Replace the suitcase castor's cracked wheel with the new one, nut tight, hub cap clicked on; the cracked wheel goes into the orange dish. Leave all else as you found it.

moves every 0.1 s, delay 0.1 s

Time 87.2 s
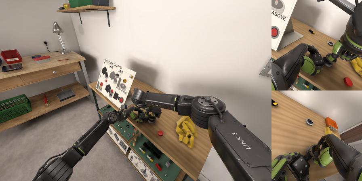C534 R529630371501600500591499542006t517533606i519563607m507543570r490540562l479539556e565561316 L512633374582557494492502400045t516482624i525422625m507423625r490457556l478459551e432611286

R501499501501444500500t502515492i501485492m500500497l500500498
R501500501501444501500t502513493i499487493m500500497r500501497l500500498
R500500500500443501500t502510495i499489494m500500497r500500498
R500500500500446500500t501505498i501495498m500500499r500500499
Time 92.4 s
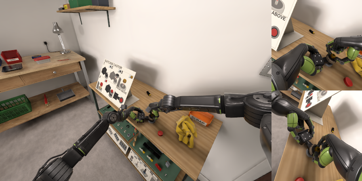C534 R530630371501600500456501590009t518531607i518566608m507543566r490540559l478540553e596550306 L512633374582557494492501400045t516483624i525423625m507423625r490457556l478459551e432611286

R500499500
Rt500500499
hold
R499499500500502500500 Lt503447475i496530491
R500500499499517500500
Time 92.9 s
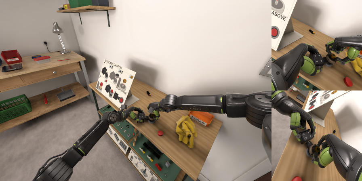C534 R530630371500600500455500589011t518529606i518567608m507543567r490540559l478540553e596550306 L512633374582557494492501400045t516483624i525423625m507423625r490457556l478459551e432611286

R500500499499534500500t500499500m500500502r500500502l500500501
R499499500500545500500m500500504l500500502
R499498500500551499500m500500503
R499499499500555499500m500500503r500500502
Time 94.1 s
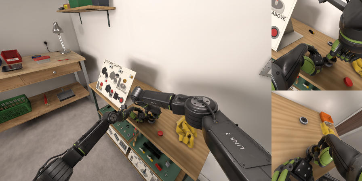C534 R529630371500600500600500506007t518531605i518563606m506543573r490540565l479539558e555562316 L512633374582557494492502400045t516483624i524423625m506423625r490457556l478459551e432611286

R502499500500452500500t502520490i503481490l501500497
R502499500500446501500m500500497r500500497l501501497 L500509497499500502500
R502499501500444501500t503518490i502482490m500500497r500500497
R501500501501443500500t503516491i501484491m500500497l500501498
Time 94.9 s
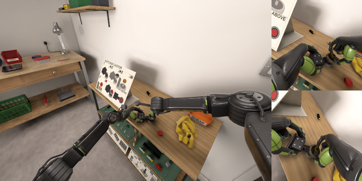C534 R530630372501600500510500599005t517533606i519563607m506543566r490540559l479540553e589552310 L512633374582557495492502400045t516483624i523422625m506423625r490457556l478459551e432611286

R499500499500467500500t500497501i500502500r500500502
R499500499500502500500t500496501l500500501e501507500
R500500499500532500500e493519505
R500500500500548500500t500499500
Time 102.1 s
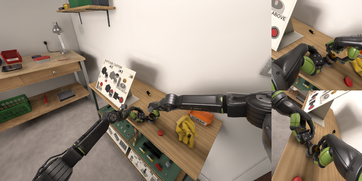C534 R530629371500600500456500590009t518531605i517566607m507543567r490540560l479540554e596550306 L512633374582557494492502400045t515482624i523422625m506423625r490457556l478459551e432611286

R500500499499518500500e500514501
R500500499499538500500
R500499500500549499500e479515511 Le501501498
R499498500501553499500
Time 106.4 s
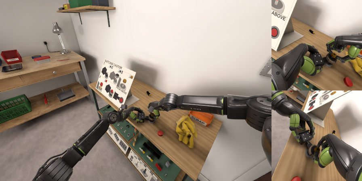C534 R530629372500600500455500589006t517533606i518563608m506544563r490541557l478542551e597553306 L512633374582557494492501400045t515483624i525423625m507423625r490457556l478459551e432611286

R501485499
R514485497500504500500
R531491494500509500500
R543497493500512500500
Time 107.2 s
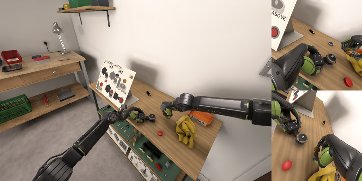C534 R550626369500600500474500596006t517533606i518563608m506545563r489542556l478542551e610551296 L512633374582557494492501400045t515482624i525423625m507423625r490457556l478459551e432611287

R507535498500502499500t501505498i501494497r500501500e496515503
R500528500t500502499i500497499
R499517500t500499500i500501500r500499500
R499507500t500497500i500503500r500499500
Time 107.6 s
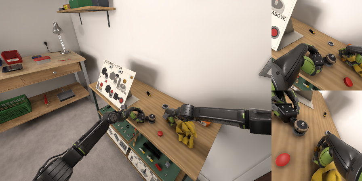C534 R555642368501600500478500598007t517532606i518563608m506545563r490543556l478542551e610559296 L512634374582557494492501400045t515483624i525423625m507423625r490457556l478459551e432611286

R499500500t500496500i500505500
R499489499t499492500i499506499m500499504r500500503l501498502 Lt501447475
R499476499i499504500m500499506r500499504l501497503
R498462500500501501500t500496500m500500506r500501505l501498505
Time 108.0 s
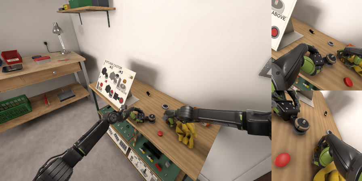C534 R555641368501600500478500598014t517528606i517568608m506545564r490541557l478541551e610559296 L512634374582557494492501400045t515483624i525423625m507423625r490457556l478459551e432611286

R496453500500503503500m500500506r500499505
R492462500501507506500m500500505r500499504l500500503
R488480500501511509500m500499504r500498503
R486492500501513512500r500500502l500500502
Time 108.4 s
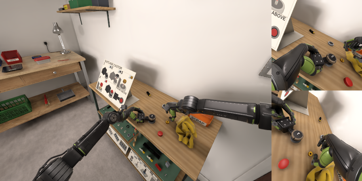C534 R553625368496600501483498599018t517524606i517570608m506544572r490540563l479539556e613552294 L512634374582557494492501400045t515483624i525423625m507423625r490457556l478459551e432611287

R486495501502514512500m500500501r500500502
R486496500502514512500l501500502
R485496500502514512500
R485496501502514512500
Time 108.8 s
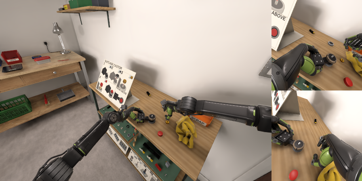C534 R547622369479598506504495600018t517524606i517570608m506544574r490540565l478539558e613555294 L512634374582557494492501400045t515483624i525423625m507423625r490457556l478459551e432611286

R485497500502514512500e497506503
R485497500502514512500e495509504
R484496500502514512500e495511504
R485496500502514512500
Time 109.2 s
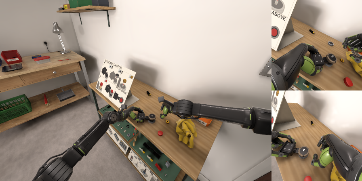C534 R540620369464592515526495596018t517524606i517570608m506544574r490540566l479539559e612558295 L512633374582557494492501400045t515483624i525423625m507423625r490457556l478459551e432611287

R485498499502514512500 L499509497
R487497500502512510500 Lt502447475
R489498500501510508500
R492498500501506505500
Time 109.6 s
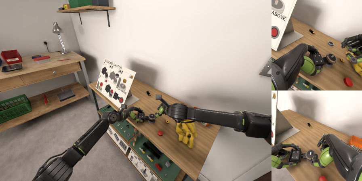C534 R533619370453585526545498589018t517524606i517570608m506544574r490540566l479539559e609563296 L512633374582557494492501400045t515483624i525423625m507423625r490457556l478459551e432611287

hold
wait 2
Rt500500501i500501501
Rt501496507i499506509
Rt502485516i498518516
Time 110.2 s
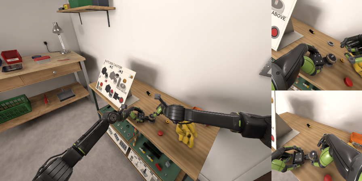C534 R531618370451582529550499587019t517524607i517571608m506544574r490540566l479539559e608564297 L512633374582557494492501400045t515483624i525423625m507423625r490457556l478459551e432611287

Rt501473517i498529515
Rt498470510i500525507
Ri501516500
Rt497489498
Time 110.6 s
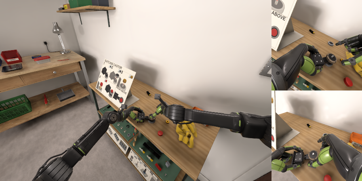C534 R531618370451582529550499587066t516492624i515601625m506544574r490540566l479539559e608564297 L512633374582557494492501400045t515483624i525423625m507423625r490457556l478459551e432611287

hold
Ri500503499
hold
R499501499t500517501i500488501
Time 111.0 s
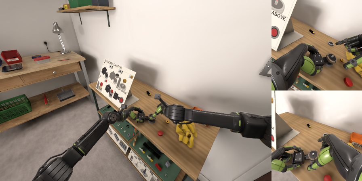C534 R531618370451582529550499587071t515488623i515604624m506544574r490540566l479539559e608564297 L512633374582557494492501400045t515483624i525423625m507423625r490457556l478459551e432611287

R498505500i500488501
R497508500t500515501i500487501
R497508500t500502500i500497500
R498508500t500507500i500493500
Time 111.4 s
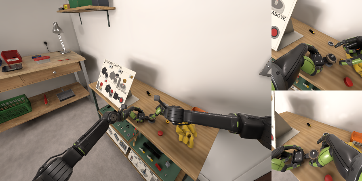C534 R531621370451582529550499587048t515504624i515591625m506544574r490540566l479539559e608565297 L512633374582557494492501400045t515483624i525423625m507423625r490457556l478459551e432611287

R498508500t500504500i500496500
R498508500i500496500
R498507500t500504500i500496500
R499508500t500509500i500491500m500500498r500501498l500500499
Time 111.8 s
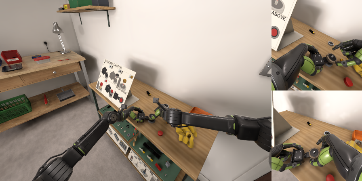C534 R530625370451582529550499587042t515508624i516586626m506544574r490540566l479539559e607567298 L512633374582557494492501400045t515483624i525423625m507423625r490457556l478459551e432611287

R499508500t500503500i500497500m499500500r500501500l500500501 Lt503447475i496530491m499528489
R499508501t500497500i500502500m500500501r500500501
R498507501l500500501
R498506500
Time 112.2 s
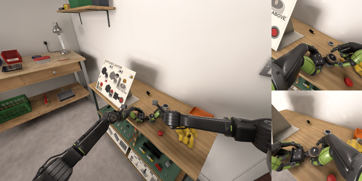C534 R530629371451582529550499587039t515510624i515584626m506544574r490540566l479539560e605570298 L512633374582557494492501400045t516483624i525423625m508423625r490457556l478459551e432611286

hold
hold
hold
Rt500513500i500488500
hold
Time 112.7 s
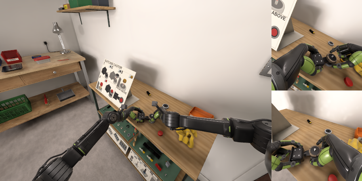C534 R529630371451582529550499587040t515509624i515585626m506544574r490540566l479539560e605571298 L512633374582557494492501400045t516483624i525423625m508423625r490457556l478459551e432611286

Rt500512500i500489500
R500499499t500501499i500498499m500500499r500500499
Rt501506499i501493499m500500497r500500497l501500498
Rt501512498i501487498l501500497
R500495499m500500497r500500497
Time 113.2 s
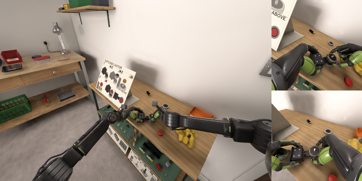C534 R530630370451582529550499587028t515517624i515578625m506544573r490540565l479539559e605571298 L512633374582557494492501400045t516483624i525423625m508423625r490457556l478459551e432611286

R499488499t500515498i501485498m500500497r500500497l501500497
R500479499i501484497m500500497r500500497
R500473499m500500497r500500497l501500498
R510474499500504500500i502484497m500500497r500500497l500500498
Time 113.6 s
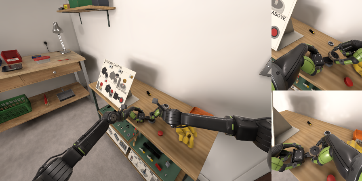C534 R530624370451582529550499587027t515518624i515577625m506544569r490540561l479539555e606568298 L512633374582557494492501400045t516483624i525423625m509423625r490457556l478459551e432611286

R527482499500510500500e513489491
R542491499500515500500m500500497r500501497l500500498e516492487
R547497499500518500500
R548500499500518500500t501515497m500500497l500501498
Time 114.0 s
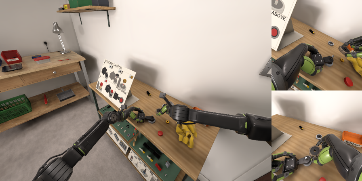C534 R543618371456582537563499577027t515518625i515576625m506544566r490540558l479539553e611564295 L512634374582557494492501400045t516483624i525423625m509423625r490457556l478459551e432611286

R548500499500518500500
R548500499500518500500m500501498r499501499l500501499
R548500499500518500500
R548500499500518500500
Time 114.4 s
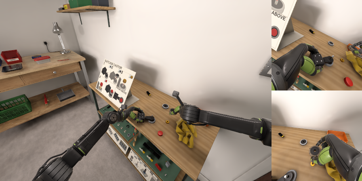C534 R567618371469582548583500555028t515518624i515576625m506545563r490541557l478540552e619564286 L512634374582557494492501400045t516483624i525423625m509423625r490457556l478459551e432611287

R547500499500518500500i501485498r500502499l500501499
R547500499500518500500
R547500499500518500500e506497492
R547500500500518500500e504496495
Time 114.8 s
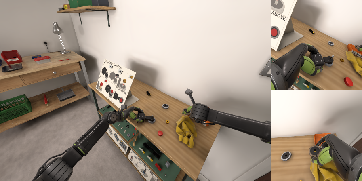C534 R585618371480582554594500534028t515518624i515577626m506545563r490543556l478541551e622564283 L512634374582558494492501400045t516483624i525423625m509423625r490457556l478459551e432611287

R547500500500518499500
R543500500500517500500
R535499499500514500500 Lt503447475
R523499499500509500500
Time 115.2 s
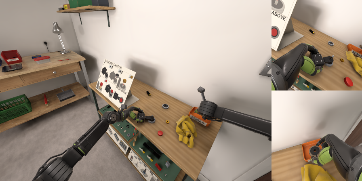C534 R607619372496582558600500507028t515518624i515577626m506545563r490543556l478541551e624563280 L512633374582558494492501400045t516483624i525423625m509423625r490457556l478459551e431611287

hold
R501499500500501499500
hold
hold
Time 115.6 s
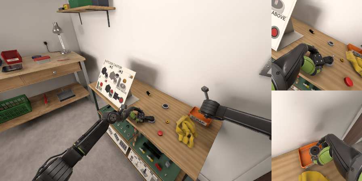C534 R610619372498582557600499504028t515518624i515577626m506545563r490543556l478541551e624563280 L512633374582558494492501400045t517483624i525423625m509423625r490457556l478459551e431611287

hold
hold
R498498499
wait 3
R502505510
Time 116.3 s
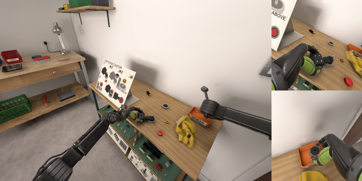C534 R609619372498582558600499504028t515518624i515577626m506545563r490543556l478541551e624563280 L512633374582558494492501400045t517483624i525423625m509423625r490457556l478459551e431611287

R505512521500500501500
R505521525
R505527521500499500500
R503529512
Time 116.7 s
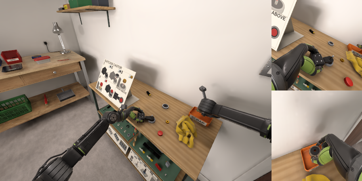C534 R611624379497582557600500504028t515518624i515577626m506545563r490543556l478541551e620565285 L512633374582558494492501400045t517483624i525423625m509423625r490457556l478459551e431611287

R501526504t500511498i501488498
R499519500t500504500i500496500
R499512499t500499500i500501500
R499505499t500497500i500503500
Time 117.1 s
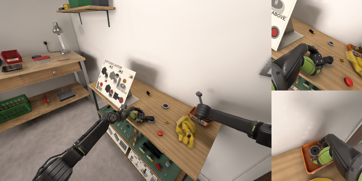C534 R612636382497582557600500505029t515517624i515577626m506545563r490543556l478541551e616570288 L512633374582558494492501400045t517483624i525423625m509423625r490457556l478459551e431611286

R499499499t500495500i500505500
R499489499t500494500i500506500m500499505r500498504l500500503
R500478500m500499506r500499503l500499503
R498466500t500498500i500502500m500500506r500498507l501498506
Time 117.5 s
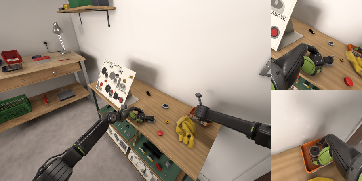C534 R612635382497582557600500505036t514512624i515582626m506545563r490543557l478541551e616570288 L512633374582558494492501400045t517483624i525423625m509423625r490457556l478459551e431611286

R494460502500498500500t500497500i500502500m500500506r500500504l500499504
R482468507500492500500m500500505r500500504l500500503
R468482512500486500500m500499504r500500502l500500503e497492505
R459493515500482500500r500500502l501500502e492495511
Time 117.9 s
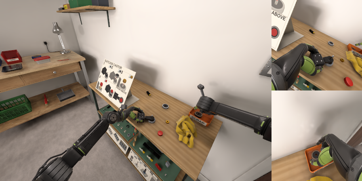C534 R607620385493582557599500513041t515508624i515585626m506544572r490541563l478540557e618564288 L512633374582558494492501400045t517483624i525423625m509423625r490457556l478459551e431611287

R458498517500481500500m500500501
R458501516500481500500r500500502l501500501
R458501516500482500500m500500501r500499501
R458500517500482500500r500499501
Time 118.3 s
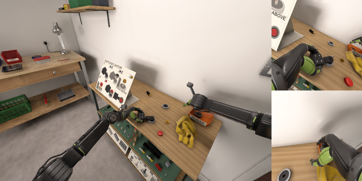C534 R591620390479582553593500536041t515508624i515585626m506544574r490541565l479540559e615564291 L512634374582558494492501400045t517483624i525423625m509423625r490457556l478459551e432611286

R458500517501481500500
R458500517501481500500
R459500516500482500500
R464499514500484500500
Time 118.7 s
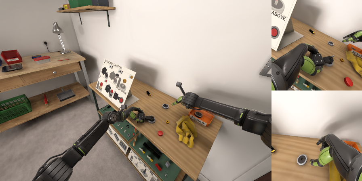C534 R572621397466582546580500560041t514508624i515585626m506543574r490540566l479539559e609565296 L512634374582558494492501400045t517483624i525423625m509423625r490457556l478459551e432611286

R472499510501488501500
R484499505501494501500
R495499501500498500500
hold
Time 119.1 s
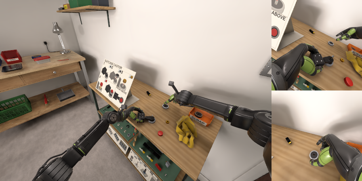C534 R560621402458582539568500573041t515508624i515585626m506543574r490540566l479539559e604566300 L512634374582557494492501400045t517483624i525423625m509423625r490457556l478459551e432611286

Lt504446475i496529491m497529488
R500499500
hold
R499506501t501503500i501499500
R500518503t501508500i501494500m500500498r500500498l500500499
